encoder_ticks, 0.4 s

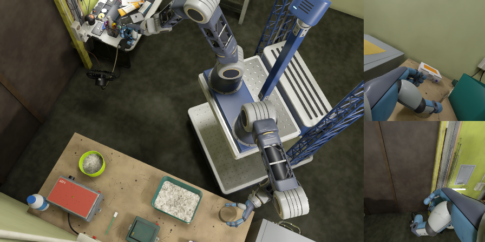R joints 21 19 -30 135 -41 -35 91, 586 -434 274, 67 21 -71, 30 -95 0, 19, tips 14 18 91, 14 62 92, 5 37 62, -8 34 55. L joints 79 74 -8 131 -65 -99 64, 420 429 65, 92 -33 -19, -34 -94 -1, 62, tips 13 -2 105, 18 -77 105, 3 -77 105, -11 -76 102. Torso joints 387. Camera 702 503 1545, -16 -35 -93, -93 36 2
2288,2265,1707,3579,1582,1653,3080,19,14,18,91,14,62,92,5,37,62,-8,34,55,2947,2892,1958,3537,1304,917,2776,62,13,-2,105,18,-77,105,3,-77,105,-11,-76,102,387

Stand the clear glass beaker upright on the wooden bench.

2288,2264,1707,3579,1582,1654,3080,19,14,18,91,14,62,92,5,37,62,-8,34,55,2957,2924,1969,3510,1304,926,2765,47,16,-48,94,17,-51,103,3,-63,103,-11,-70,102,387
